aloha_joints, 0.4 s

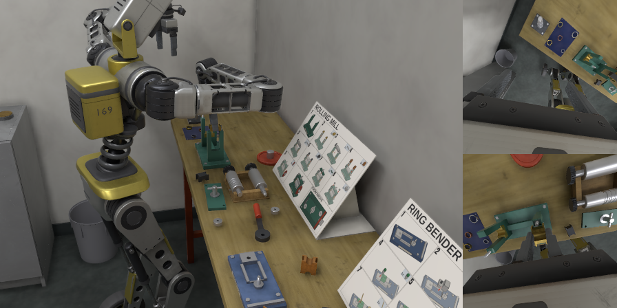R joints 85 18 -88 117 -99 95 119, 332 -17 154, 10 -4 -99, -34 -94 1, 24. L joints 124 74 -93 112 -69 114 -138, 339 342 342, 0 0 -100, 0 -100 0, 110. Torso joints 441. Base. Camera -437 -1276 815, 49 74 -46, 83 -55 1
[2.165, 1.299, -1.624, 1.961, -1.204, 1.983, -2.406, 1.00, 1.489, 0.317, -1.541, 2.050, -1.726, 1.666, 2.076, 0.22, 0.441, 0.000, 0.000, 0.000]

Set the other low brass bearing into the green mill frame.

[2.165, 1.299, -1.623, 1.961, -1.204, 1.983, -2.406, 1.00, 1.426, 0.319, -1.605, 2.037, -1.818, 1.616, 2.080, 0.18, 0.441, 0.000, 0.000, 0.000]
